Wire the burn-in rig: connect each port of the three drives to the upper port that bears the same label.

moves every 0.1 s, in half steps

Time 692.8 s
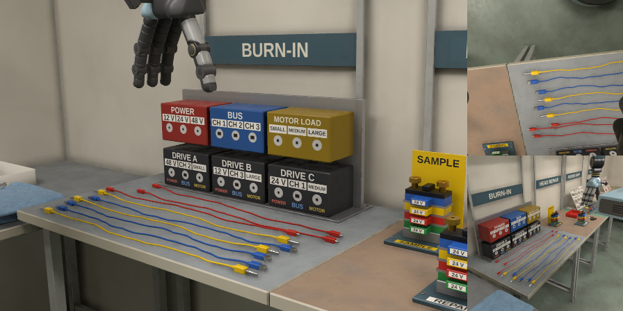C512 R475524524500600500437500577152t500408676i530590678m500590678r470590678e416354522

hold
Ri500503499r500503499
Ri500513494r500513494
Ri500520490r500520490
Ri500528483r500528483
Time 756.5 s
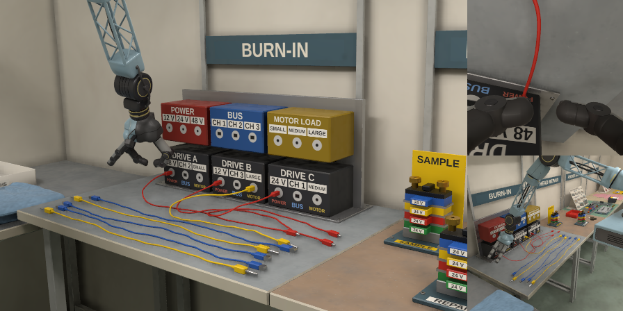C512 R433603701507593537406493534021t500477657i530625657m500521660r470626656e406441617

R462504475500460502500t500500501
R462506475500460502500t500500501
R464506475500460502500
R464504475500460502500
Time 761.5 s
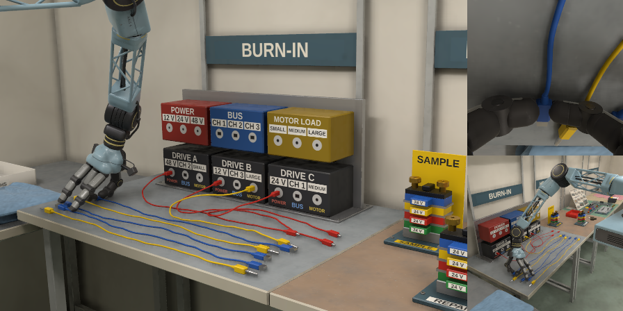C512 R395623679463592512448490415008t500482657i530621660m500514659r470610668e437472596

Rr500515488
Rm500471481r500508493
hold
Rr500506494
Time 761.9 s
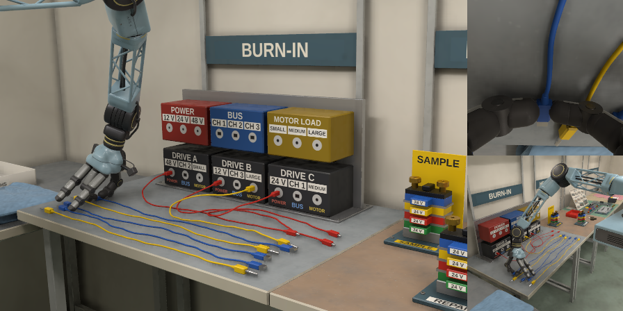C512 R395623679464592513448491415008t500482657i530626656m500514659r470624658e437471596

Rr500503497
hold
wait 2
R504482499500502500500
R516462496500506500500
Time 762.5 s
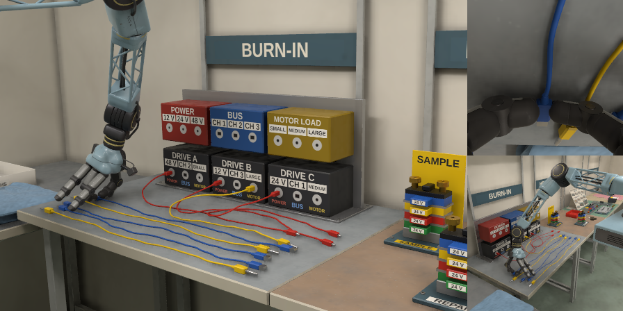C512 R395622679464592513448491415008t500482657i530626656m500514659r470624658e437470595

R541444490500512500500
R566442483500520500500
R590450479500528500500
R602460476500532500500
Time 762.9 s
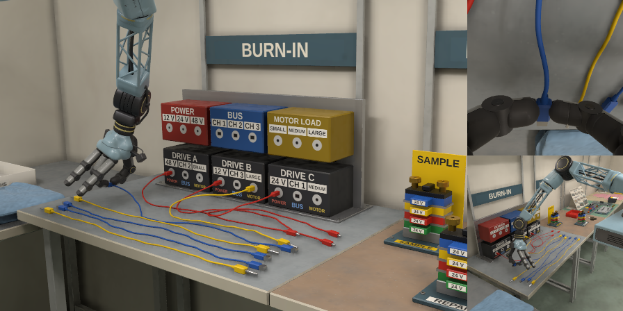C512 R408611677467593518436492423008t500482657i530626656m500514660r470624658e441460587

R607470469500534500500
R608476465502536500500
R607484459502538500500
R607488455502540500500
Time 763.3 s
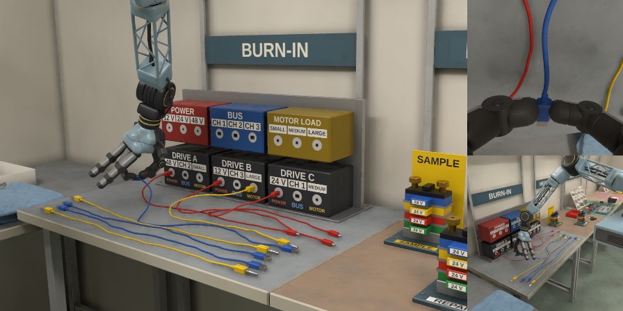C512 R430606670472592526419492442008t500482657i530626656m500514660r470624658e447455574

R604490447500540498500
R601492444500540498500
R601494442502540498500
R599498440502540498500
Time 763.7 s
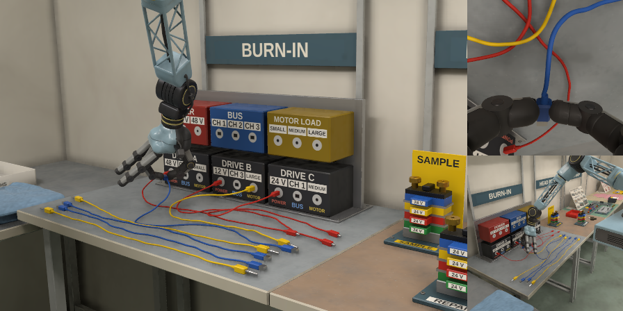C512 R452604659482592533406493468008t500482657i530626656m500514660r470624658e451451562

R596498438500540498500e508480458
R594498438500540498500e505480465
R596500438500540498500e504482469
R596502436500540498500e506490469
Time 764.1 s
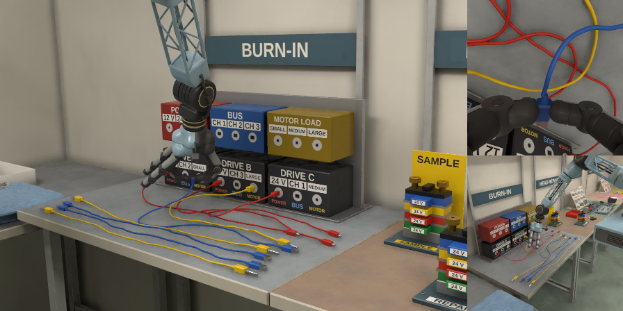C512 R472604646493593537400494496008t500482657i530626656m500514660r470624658e452447554

R596502438500540498500e505492475
R596506438500540498500e505498479
R597506442500540498500e504502485
R599510442500540498500e505506489
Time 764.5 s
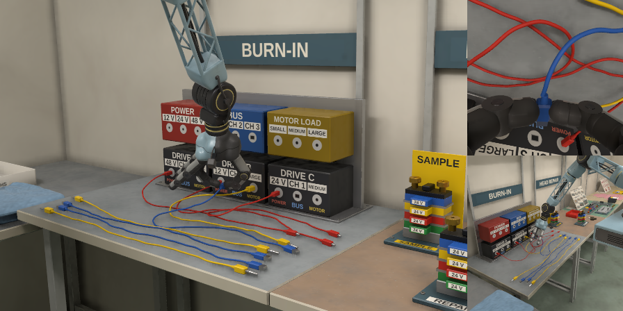C512 R492605634504593538403494525008t500482657i530626656m500514660r470624658e454447549

R601512444500540498500
R600516450500538498500
R597520456500536498500
R592520467498534498500
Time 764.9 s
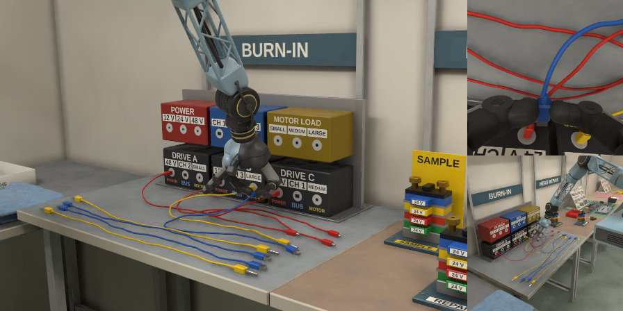C512 R513608623514593535414495550008t500482657i530626656m500514660r470624658e455451547

R580518483498526498500
R568516497499520496500
R551514507499512496500
R534510515500506498500
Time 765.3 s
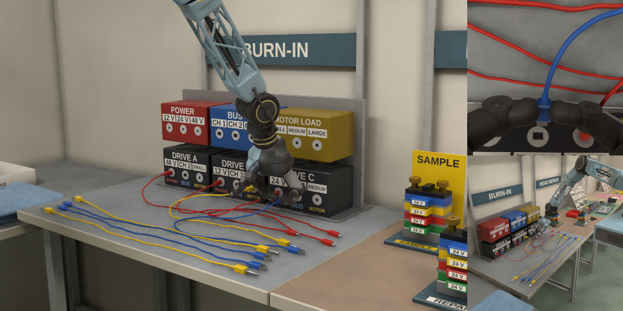C512 R528612621520593532422496563008t500482657i530626656m500514660r470624657e456459551

R516504514
hold
hold
hold
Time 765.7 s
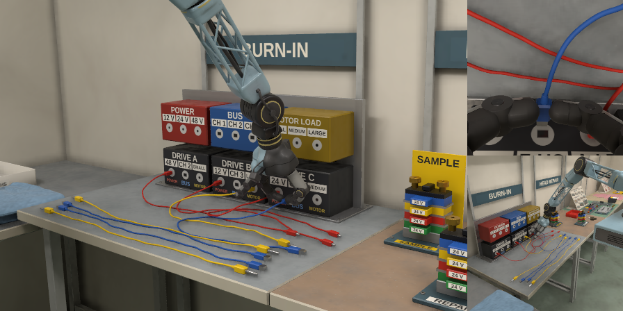C512 R530612623521593531423496563008t500482657i530626656m500514660r470624657e456461553

R503500508
R508500515498500500500
R511500519
R513498520
